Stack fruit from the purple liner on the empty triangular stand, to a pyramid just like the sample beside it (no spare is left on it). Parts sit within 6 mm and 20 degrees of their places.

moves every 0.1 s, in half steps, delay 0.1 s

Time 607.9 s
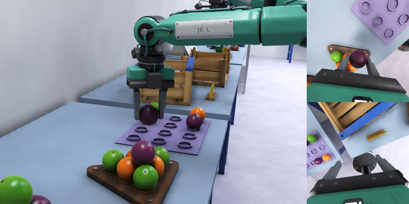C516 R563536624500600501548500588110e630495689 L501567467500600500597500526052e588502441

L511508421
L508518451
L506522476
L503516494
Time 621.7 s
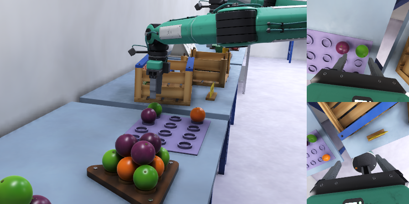C516 R563536624500600501548500588110e630495688 L504577567500600500525500597068e554509490

L504518504e497512514
Le499508506
L502498500
hold
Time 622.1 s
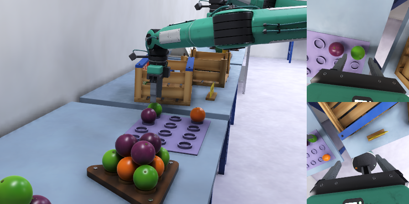C516 R563535624500600501548500588110e630495688 L504581570500600500525500597068e554510493

hold
hold
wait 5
L502512500
L502528498500500498497
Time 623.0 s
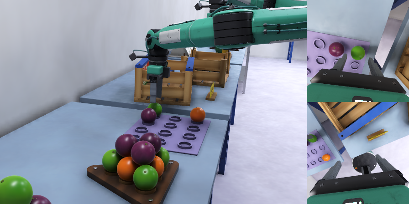C516 R563536624500600501548500588110e630495688 L504581570499600500525500597068e554510493

L502540498
L502542500500500500497
L504536502
L504524502500500502497
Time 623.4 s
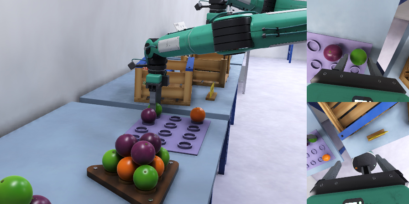C516 R563536624500600501548500588110e630495688 L504590570501600500525500597062e554514494

L502512500
L502502498500500500497
hold
L502498500500500500497
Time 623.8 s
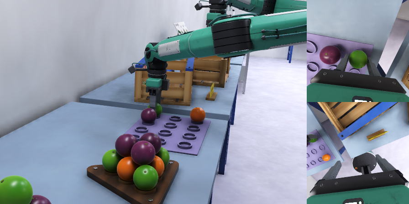C516 R563536624500600501548500588110e630495688 L504593570500600500525500597056e554516494

hold
L502494500500500500497
L502478500e498486504
L502454500500500500497
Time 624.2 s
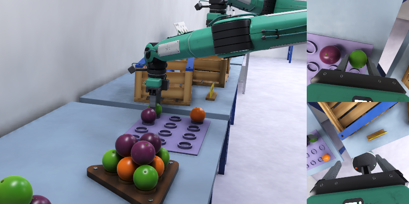C516 R563536624500600501548500588110e630495688 L504592570501600500525500597054e554516495

L502426500500500502497
L504408496500500500497
L502396480500500500497
L500398456500500500497
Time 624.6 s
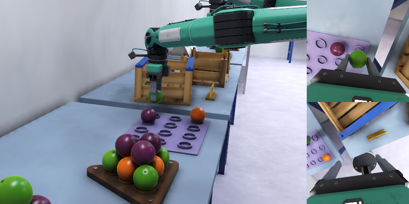C516 R563536624500600501548500588110e630495688 L504577569500600500525500597053e554510492

L497420425500500500497e517464445
L497446403500500500497
L496468389
L496482387500500500497
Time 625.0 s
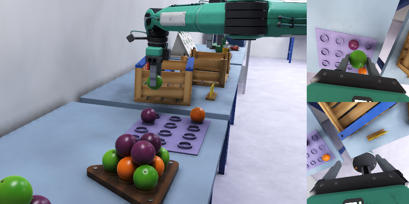C516 R563536624500600501548500588110e630496688 L503563553500600501525500597053e558503480

L494488387
L494490387e535494441
L496488385498500500500
L496488385
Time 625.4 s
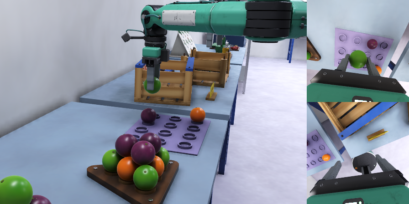C516 R563535624500600501548500588110e630496688 L501561528500600501525499597053e566502464

L496488385
L494488385
L494488385
L496488385
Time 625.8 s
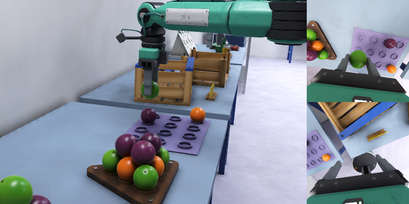C516 R563536624500600501548500588110e630495689 L500559504500600500525500597053e576501452

L496488385
L494488385
L494488385
L496486383
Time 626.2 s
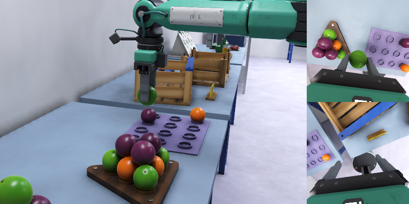C516 R563536624500600501548500588110e630495689 L499557480500600501525499597053e584501445

L496486387
L496490387
L497498399
L498508415
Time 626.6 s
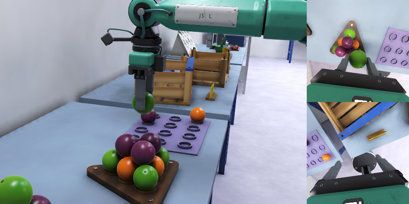C516 R563536624500600501548500588110e630495689 L497555456501600501525499597053e589501441

L499518448
L500522476
L503516494
hold
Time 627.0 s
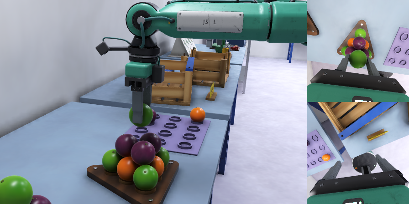C516 R563536624500600501548500588110e630495689 L497560446501600501525499597053e590502440

hold
hold
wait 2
L504498502
L504498504
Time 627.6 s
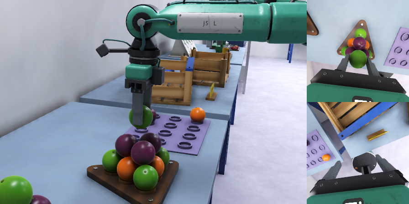C516 R563536624500600501548500588110e630495689 L497560446500600500525499597053e590502440

L504496502
hold
hold
L504512500498500502500
L506526501
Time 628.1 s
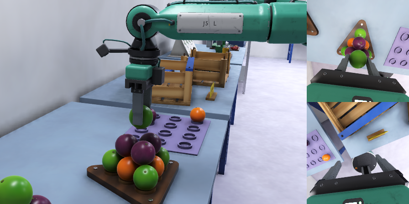C516 R563536624500600501548500588110e630495689 L497560446500600500525499597053e590502440

L506530501
L504522500
L504514500
L504506500500500500510
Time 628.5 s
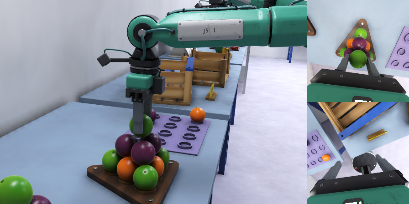C516 R563536624500600501548500588110e630495689 L497566446500600500525501597053e590503440

hold
hold
hold
hold
hold
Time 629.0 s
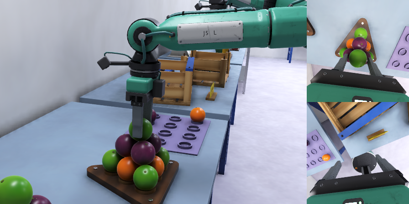C516 R563536624500600501548500588110e630495689 L497567446500600500525500597063e590503440

L502480500500500502505
L502460500500500502526
L504436500
L505422494500500500525
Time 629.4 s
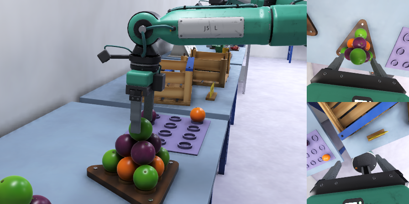C516 R563536624500600501548500588110e630495689 L497562446499600499525501597089e590502439

L510418473
L519424445
L525444420
L528464408
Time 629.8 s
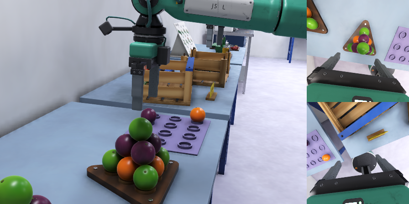C516 R563536624500600501548500588110e630495689 L499547438499600500525500597110e592501438

L528478412
L525484424
L519486443
L513490463
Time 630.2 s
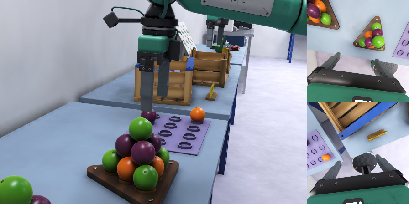C516 R563536624500600501548500588110e630495689 L504543421499600500525500597110e596500436

L510494481
hold
hold
hold
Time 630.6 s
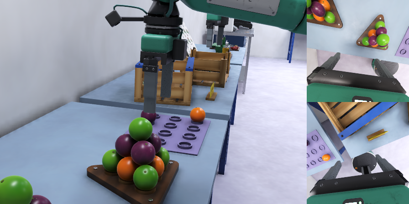C516 R563536624500600501548500588110e630496689 L505542417499600500525500597110e596500435

hold
hold
hold
hold
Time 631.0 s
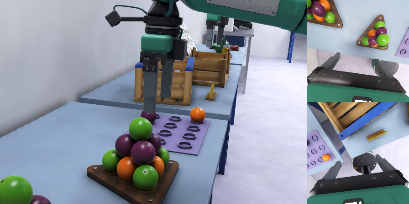C516 R563536624500600501548500588110e630496689 L505542417499600500525500597110e596500435

hold
hold
hold
hold
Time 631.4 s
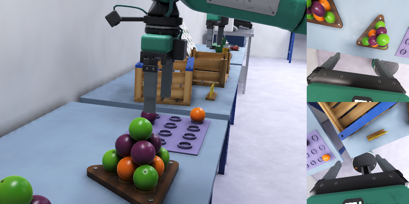C516 R563536624500600501548500588110e630495689 L505542417499600500525500597110e596500435

done
